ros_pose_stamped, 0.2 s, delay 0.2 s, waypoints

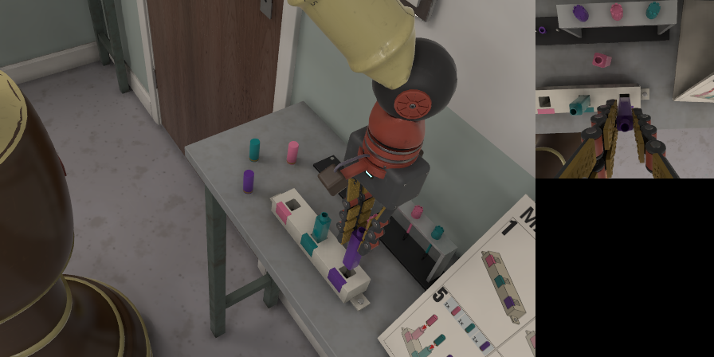R 475 -495 132, 1 0 -100, -5 -100 0, 18. Base. Camera 92 -730 729, 43 50 -76, 81 -59 7
pose: {position: {x: 0.4753, y: -0.4950, z: 0.1320}, orientation: {x: 1.000, y: -0.027, z: 0.003, w: 0.001}}
gripper: {position: 0.0182}
base: {forward: 0.0000, left: 0.0000, turn_left: 0.000}

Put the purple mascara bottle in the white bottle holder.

pose: {position: {x: 0.4753, y: -0.4950, z: 0.1140}, orientation: {x: 1.000, y: -0.027, z: 0.001, w: 0.002}}
gripper: {position: 0.0133}
base: {forward: 0.0004, left: -0.0005, turn_left: 0.000}
